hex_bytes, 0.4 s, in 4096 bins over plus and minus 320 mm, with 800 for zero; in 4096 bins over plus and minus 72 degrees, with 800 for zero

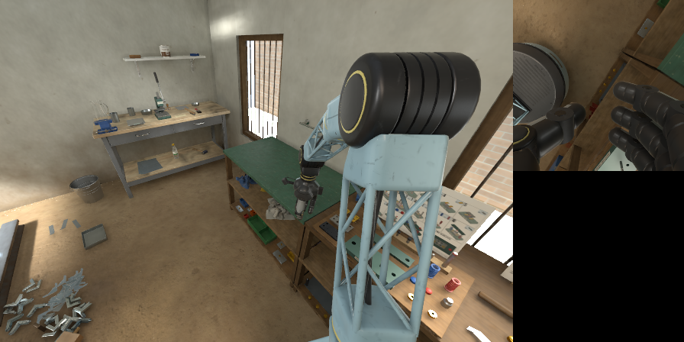R 202 628 627, 0 100 -1, 47 0 88, 28, tips 0 -27 176, 30 25 178, 0 25 178, -30 24 179. Base. Head -12 33. Camera 871, 0 55 83, 100 0 0

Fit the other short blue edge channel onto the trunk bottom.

800800800800800800D088008008008008008008008008008008008009207DE673800800
